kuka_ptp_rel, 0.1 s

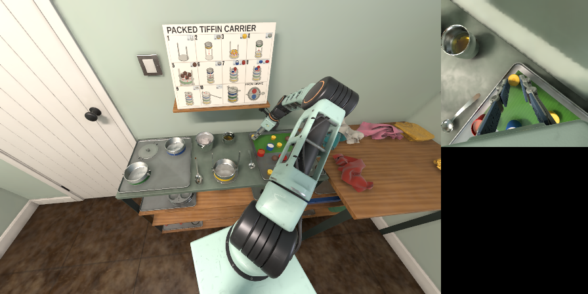R joints 57 59 25 75 1 46 -83, 561 -340 37, 30 24 -93, 62 -78 0, 28. Torso joints 354. Base. Head -20 48. Camera -5 108 689, 63 -23 -74, -34 -94 0

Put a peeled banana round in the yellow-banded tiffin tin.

PTP_REL {A1 1.45, A2 -3.71, A3 0.33, A4 6.04, A5 1.00, A6 -2.87, A7 1.12}
GRIP(25.6)
